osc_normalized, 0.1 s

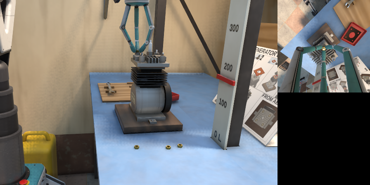R 549 -165 1013, 5 -5 -100, 90 44 3, 12, tips 0 -12 200, 10 7 200, -11 6 200. Camera 443 -1052 1121, 13 95 -29, 99 -12 5

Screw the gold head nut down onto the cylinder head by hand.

[0.000, 0.000, 0.000, 0.000, 0.000, 0.000, 1.00, 0.000, 0.026, -0.013, -0.038, -0.020, -0.020, 0.032, -0.019, -0.019]
